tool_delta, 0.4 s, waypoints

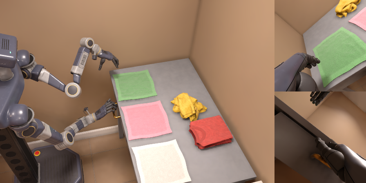R -151 1472 1211, 89 37 28, 34 -93 14, 0, tips 64 95 80, 23 80 105, 4 84 111, -13 78 106, -31 70 90. L -187 1218 1365, 0 100 0, -97 0 -23, 96, tips 15 12 123, 21 -106 124, 4 -106 125, -13 -107 122, -28 -104 102. Base. Camera 2180, 0 73 68, 100 0 0

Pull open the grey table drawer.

R493497503500524494500t500500500i500501501m500500500r500501500l501486496 L500499500500500500500 B500500500
